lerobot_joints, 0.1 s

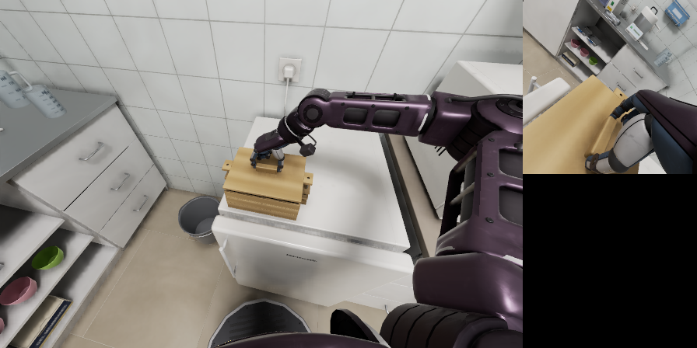R joints 102 50 -105 109 106 -47 -18, 469 -88 131, -1 -1 -100, 34 94 -1, 37, tips 15 5 105, 12 72 106, 5 38 53, -9 36 47, -18 35 43. Torso joints 646. Base. Camera 128 -16 513, 63 -11 -77, -17 -99 0
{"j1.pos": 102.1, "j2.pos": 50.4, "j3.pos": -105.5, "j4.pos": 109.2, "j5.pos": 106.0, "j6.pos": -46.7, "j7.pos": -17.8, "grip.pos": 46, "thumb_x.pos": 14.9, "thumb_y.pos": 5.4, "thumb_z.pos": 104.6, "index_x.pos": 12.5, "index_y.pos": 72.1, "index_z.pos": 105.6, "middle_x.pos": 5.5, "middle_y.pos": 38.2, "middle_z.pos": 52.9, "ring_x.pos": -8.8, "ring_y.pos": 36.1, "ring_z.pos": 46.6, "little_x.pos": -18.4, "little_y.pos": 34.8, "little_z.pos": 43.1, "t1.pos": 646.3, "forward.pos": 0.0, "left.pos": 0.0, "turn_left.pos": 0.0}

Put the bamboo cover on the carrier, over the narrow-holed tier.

{"j1.pos": 103.8, "j2.pos": 50.2, "j3.pos": -107.5, "j4.pos": 110.8, "j5.pos": 102.5, "j6.pos": -44.6, "j7.pos": -11.3, "grip.pos": 28, "thumb_x.pos": 13.7, "thumb_y.pos": 29.7, "thumb_z.pos": 101.7, "index_x.pos": 15.1, "index_y.pos": 48.7, "index_z.pos": 102.4, "middle_x.pos": 5.5, "middle_y.pos": 37.7, "middle_z.pos": 53.6, "ring_x.pos": -9.0, "ring_y.pos": 36.3, "ring_z.pos": 46.2, "little_x.pos": -18.0, "little_y.pos": 34.8, "little_z.pos": 43.2, "t1.pos": 646.7, "forward.pos": 0.2, "left.pos": 0.0, "turn_left.pos": 0.0}
